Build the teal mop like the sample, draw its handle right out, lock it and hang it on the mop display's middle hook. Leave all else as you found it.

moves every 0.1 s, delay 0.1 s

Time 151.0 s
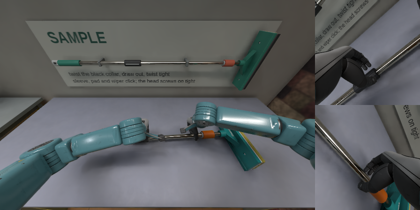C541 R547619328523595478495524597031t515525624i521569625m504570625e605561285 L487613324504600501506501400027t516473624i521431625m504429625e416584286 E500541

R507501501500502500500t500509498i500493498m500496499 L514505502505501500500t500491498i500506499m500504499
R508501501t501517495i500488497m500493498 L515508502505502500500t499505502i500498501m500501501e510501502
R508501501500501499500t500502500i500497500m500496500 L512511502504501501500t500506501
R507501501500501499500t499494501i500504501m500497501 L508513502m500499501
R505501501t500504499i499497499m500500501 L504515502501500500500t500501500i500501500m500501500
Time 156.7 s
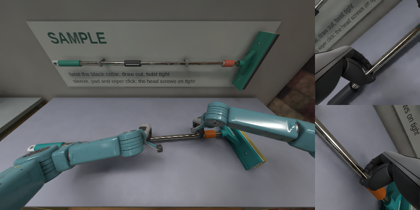C541 R553619328518596478491524597015t517533623i522563625m505564624e611560279 L490621323510599509498509400021t515471624i521436625m505434626e412587282 E500541

Li501500500m500501500
R500499500500502498500t502518494i499487496m500494498 L495502501500498502500
R499500500500504495500t502518493 L482505503499495505500i500500501
R499500500500505495500t503521492i498486495m500493497 L470506504499494505500i500499501
R500500500500503497500i498485495 L466504502t499498500
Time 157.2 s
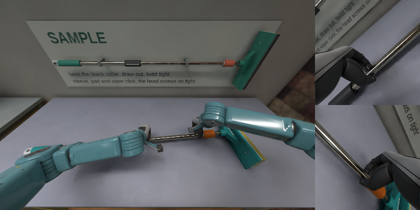C541 R553619328521595477495524597015t517533623i522563625m505564625e610560281 L486622324506599509502509400022t516472625i522436625m504435625e412587282 E500541

R511500500t504521492m500492497 L461501499e465489485
R533500500t505521492 L453500498e456483480
R552500501 L445500498t500497499e451479473
R568500504t498521492 L434501498m500502499e449475466
R481500498500499502500 L521498498500502498500t487492498i499505498m500505498e513506508
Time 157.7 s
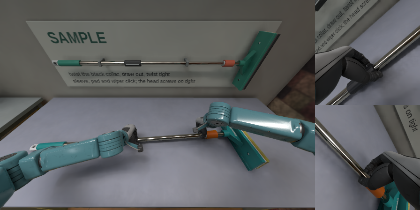C541 R567619328523595477497524597015t520533623i520563625m506564624e619557272 L461623324504600509505509400031t522477626i522431627m504431627e388579269 E500541

Lt493494498
L535499501t497497500i501501500
Lt498497500
R496497499 Lt500497500i501502500
Lt500502499i501497500m499497500
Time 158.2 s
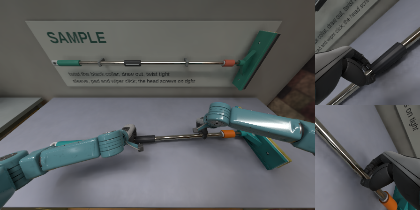C541 R559620328521595477495524597015t513533623i520563625m505564625e613560278 L469622324506599509504509400022t513472625i521435626m504435625e397583275 E500541

Rt506522491i500485494 Lt501509499i501490500m499490500
Lt501514499i501485499m499485499
L503500499t502511500i501485499m500490500
Lt501505500i501489499m501496500
Lt501501501i501494500
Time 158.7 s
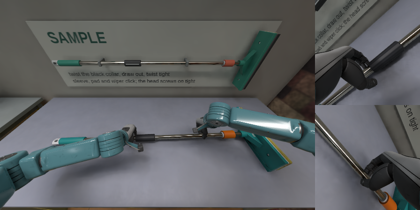C541 R559620328521595477496525597015t514534623i521563625m505564625e613560278 L469623324506599509504509400047t514483624i521422625m503421625e396583275 E500541

Lm500502500
Li500503500
L500500500i499506501
L499500500
Li500505501
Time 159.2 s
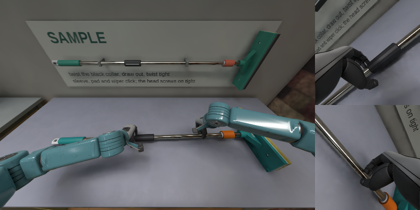C541 R558620328521595477495524597015t515534623i521564625m505564625e613560278 L470622324506599509503509400048t515484625i521419625m504422625e397583275 E500541

L499500499i500504500
Rt505521492i499484494m499493498 L499500499
Li500503499
R498498500 L499500500
R493498500 Li500502500
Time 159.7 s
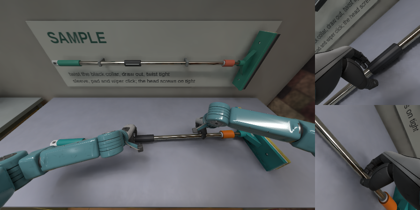C541 R558620328521595477495524597015t515533623i520563625m504564625e613560278 L470622324506599509503509400047t515484625i521423625m504422625e396583275 E500541

R485498500 L500500499
R475498499 L503500499
R469499499 L505500500
R466499499 L505500500i500499500
R466499499500501499500 L505500500500500501500
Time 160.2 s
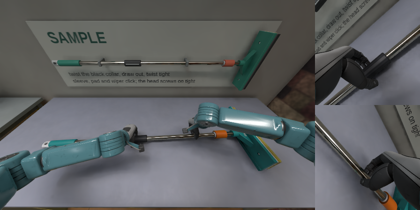C541 R545620327521595477495524597015t515533623i520563625m504564625e604563285 L471622324506599509503509400046t515484625i521424625m504422625e398583275 E500541

R465499498e471503518 L506500500i500499500
R467499499t504514495i500489496m501495498e473501516 L506499500t500496500i500504500m500504500
R472499499501501500500t501503499i500498499m500499499 L505499500500499501500t500490500i500510500m500509500
R479499499t500499500i500501500m500501500 L504500500t500488500i500512500m500502500
R489499500t500499500i500502500m500502500 L503500500t500497500i500502500
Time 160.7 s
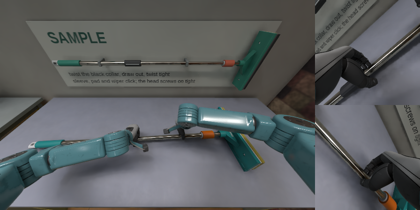C541 R530620327522595478496524597018t514532624i521564625m504565625e591564293 L474622324505600509504508400031t515476625i521431626m504428625e401585277 E500541

R499500500t500499500i500502500m500502500 Lt501487497i500508498m500506499
R509500500t500499500i500502500m500503500 Lt502475491i499517494m501513497
R518499501t500498500i500503500 Lt504463483i499525490m501517495
R527498501t501498500i500501500 Lt504470485i499523491
R532498501 Lt504470485i499524490m500510496
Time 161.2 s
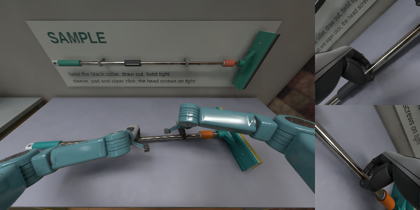C541 R536619327521595478496524597024t514529624i521568625m504568625e596564290 L474623324505600509504508400014t516465622i521436624m505435624e402585277 E500541

R534499501t500498500
R530499501t500502500i500497500m500497500
R521499501i500496500m500496500 Lt503472487i498523491m500510497
R511499501i500496500m500496500 Lt503475488i498521492m500509497
R504500500t500502500i500496500m500495500 Lt502478491i498519494m500507498
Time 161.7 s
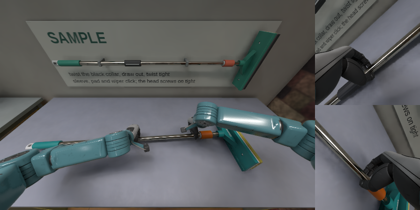C541 R548619328521595478496524597020t515530624i521564625m504565625e606562284 L474623324505600509504508400014t516465622i521436625m504435624e401585277 E500541

Rt500502501i500501500m500495500 Lt502481492i499516494m500506498
Rt500499500i500499500m501500500 Lt502484494i500514495m501505498
Rt501509497i500492497m500497498 Lt502486495i500512496m501504499
Rt502519493i500486496m500494497 L500499500t502488496m500503499
Rt503523491i500484494m500492496 Lt501487496
Rt502522492 Lt502485495i500513496m500504499
R500500500i499484494m501491497 Lt502481493i500515495m500505498
hold
R503500500t502522492 L498500500t502479492i499517494m500507498
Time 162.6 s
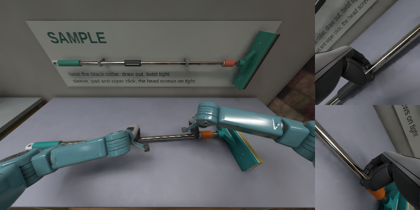C541 R549619328521595478496524597015t515532623i522562625m505562625e606562284 L474622324505600509504508400015t516466623i522436625m504435624e402585277 E500541

R506500500e505495498 L493500499
R523500500 L476500499
R545500502 L455500498t500481493i499516495
R563502503 L439500498t499483494i499514496e451474468
R500500500500500500500 L500500500500500500500t499485495i498514496m497505498
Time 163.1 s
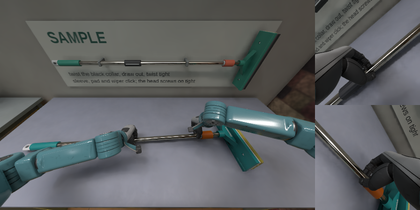C541 R549618327517596478491523597014t519534623i522563625m508562625e609560281 L465622322509599509499509400015t519465623i522435626m508435626e390580271 E500541

Li498515495
hold
R500500499t504523491i499485495m499494498 Lm500505498
hold
R503501500 L497498500t503488496i500511497m501503499
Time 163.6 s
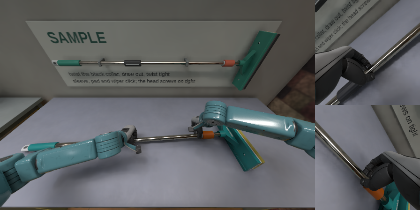C541 R552618328518596478492523597014t515533623i521562625m504561625e611560280 L470622323509599508500508400015t515466623i521436626m504436625e395583273 E500541

R522502501500502497500 L479498500501497503500t502495498i500506498m500501499
R545504503499504494500 L456499501501495505500t501497499i500505499
R564505504499505493500t502522491i499484494m499493497 L437501501500494506500t498498499m499501499e460474473
R500500500500500500500 L500500500500500500500t498498499i499508498m496504498
hold
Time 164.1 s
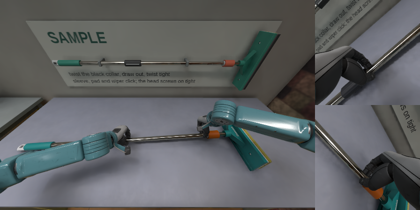C541 R560618329519596478493523597013t515534623i522562625m505561624e615559277 L462622323508599510500510400017t516466623i521434626m506434625e388580269 E500541

Lt500496499m498503499
Rt505513496i499491498m500497500 Lt501494499i500504499
Rt504508498i499495498m501499500 Lt500494499
Rt502505499i500496499m501500500 Lt500491498i500506499m500502500
Rt502501500i500500499m500503501 L499502500t500485495i500510497m500504498
Rt502493501i500507501m500508501 L497502500500499501500t500486495i500509497
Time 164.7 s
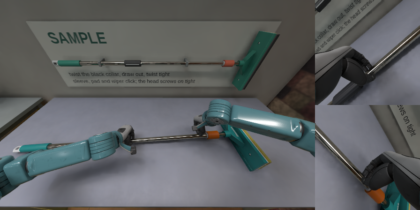C541 R554616328517596479491523597004t514538622i521557624m505557623e613560279 L467621322510599510500510400016t517467623i521436626m504436625e391582271 E500541

Rt501488503i500511502m500510502 L495503500499498502500t500490497i500508498m500504499
R501505499t501488502i500511501m500508501 L493504500499497503500t499491498i499507498m500503500
R503504500500501499500t501491502i500507501 L491505500499497503500i499508498
R505503499500502497500t500497500i500502500 L491506499499497503500i499507498
R506504499499502496500 L491507499499497503500t499494498i500506499m500503499
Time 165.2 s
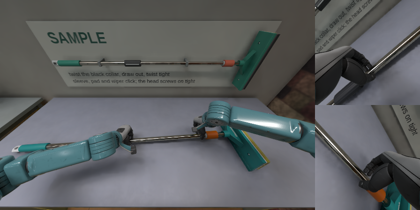C541 R555618328518596478492523597029t515525625i521569625m504568625e612561278 L464621322507599510503510400015t517466624i521436626m504436625e391582271 E500541

R505505499499502497500 L491508499499497503500t498496499i500504499m500502499
R505504500500501497500 L492507499t498497499i500503499
R504502499500501498500 L495504499499499501500t498498499m500502499
Lt499499500
Lt500498500
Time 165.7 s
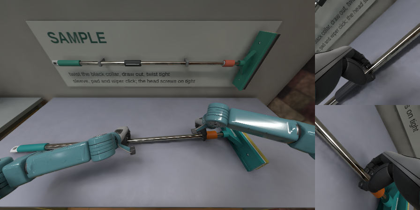C541 R558620327522595477496524597029t515525624i521569625m505569625e612561278 L461624322504600509506508401016t515467624i521437625m504436625e391582270 E500541

Rm499499500 Lt500494498m500502499
R501501500 Lt501493498
Lt500496499
Lt500496499
R500500500 Lt501495499
R499500500
R497499500
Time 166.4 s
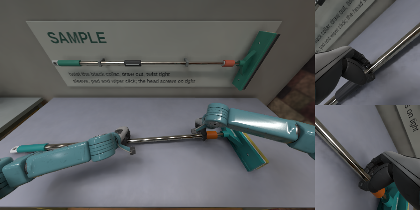C541 R557620327522595477496525597029t515525624i521569625m504568625e612561279 L461624322503600508506508401015t516467624i521437625m504436625e391582270 E500541

R495499500t500504500i500495500m500495500 Lt500497499
R495499500500499500500 Lt500498499m500501500
Rt500504500i500495500m501500500 L499499500t500499500
Rt500504500i500495500m500502500 L498499500t501498500
Rt500504500i500495500 L497498500t501495499m500502500
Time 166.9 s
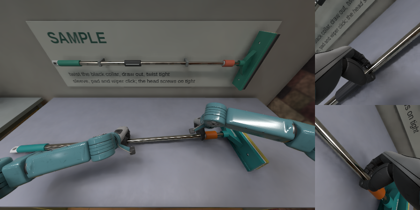C541 R556620327522595477495525597021t515529624i521563625m504567626e611561280 L461623322503600509506508401016t516468624i521437625m504436625e391582270 E500541

Rt500501500i500497500 L495498499t500496499
Rt501508498i500494498m500496499 L494498499t499497499
Rt502517494i500489495m500492497 Lt499498499m500501499
Rt503525490i499484493m500491496 L498499500t499498499
Rm500493498 Lt499498500
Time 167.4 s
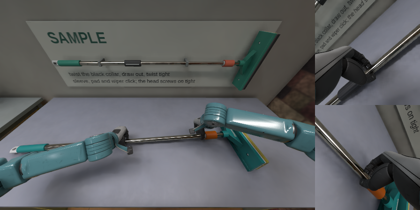C541 R556620327522595477495525597015t516532624i521561625m504563624e611561280 L459623322503600509506508401017t516469624i521436625m504436625e389581269 E500541

Rt501517494i499488496m500496499 Lt499497499
Rt502518494i500486495 Lt500493498i500503499m500503499
Rt502520493i500485495m500495499 Lt500494499i500503500
R504499501t502518494i500486495m500496499 L496500500t500494499
R523499502t501516495i499488496m500497499e514492489 L476500498t500494498
R545499503t501518494i499486495m500496499e526487477 L454500497t500496498m500502499
R563499504t501521492m500494498e531486468 L436501497t499498500i499504499m499501500
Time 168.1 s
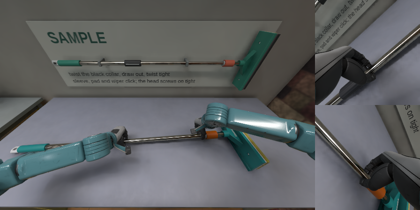C541 R558620327521595477492525597015t517533624i522560625m506565625e615559276 L456622320507599509503508400017t517467624i522436626m507436625e383577264 E500541

R499500499500500500500t494520492i498484494e499500501 L501500500500500500500
R485500498500500500500 L515499501500499500500t499500500
Rt497520492i497482494m500491497
Rt498520492 L495499499i500503499
Li500502499
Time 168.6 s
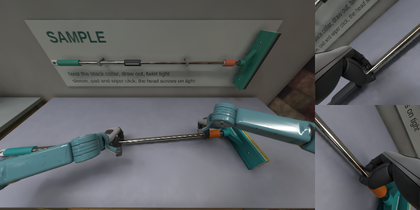C541 R561620327520595477491525596011t521537623i522561626m504564625e616559275 L453622320508599508502508400018t516469624i521437626m504436625e382576262 E500541

Rt499519492i499484494
R500498501501502499500t499513495i499488495m500495498 L491500500500499502500
R500497501501504497500 L478500499500497504500t499498500
R515497501501503497500 L463501498500497504500
R536497502t500515495m501494498 L452501498500498502500
